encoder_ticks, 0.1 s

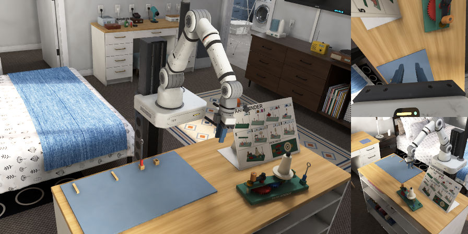R joints 6 26 104 -7 52 -75, 569 -78 1081, -2 -9 -100, 96 -29 0, 30. Torso joints 594. Base. Camera 1436 -959 1811, -71 52 -47, 56 83 8
2122,2339,3229,1974,2634,1191,30,594,0,0,2048

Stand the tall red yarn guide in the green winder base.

2169,2316,3268,1982,2622,1253,30,594,0,0,2048
